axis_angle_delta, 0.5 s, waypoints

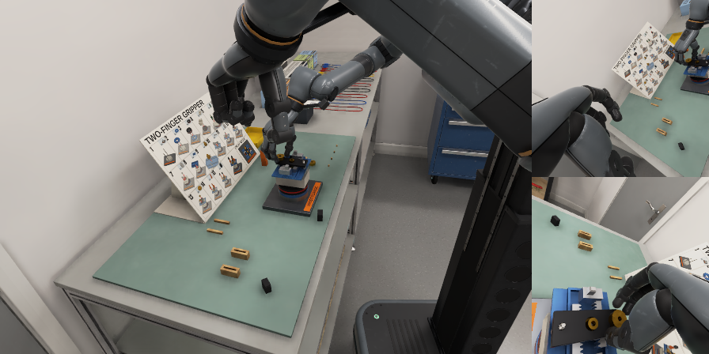R 485 -147 161, 3 0 -100, 79 61 2, 27, tips 17 25 124, 25 68 124, 6 69 125, -13 40 66. L 482 316 463, 0 -1 -100, -70 71 0, 32, tips 17 -13 109, 27 -79 110, 6 -44 75, -13 -40 67. Base. Camera 424 713 660, 11 -83 -55, -99 -7 -9

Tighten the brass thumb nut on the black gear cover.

right position: 0.2 -0.2 0.1; rotation: 0.01 0.01 1.00 56.0; gripper: 2.7; thumb: 0.0 0.0 0.0; index: 0.0 0.1 0.0; middle: 0.0 0.1 0.1; ring: 0.0 0.0 0.0
left position: 0.0 0.0 0.0; rotation: 0.70 0.71 -0.08 0.1; gripper: 3.2; thumb: 0.0 0.1 0.0; index: 0.0 0.0 0.0; middle: 0.0 0.0 0.0; ring: 0.0 0.0 0.0
base: 0.0 0.0 0.0
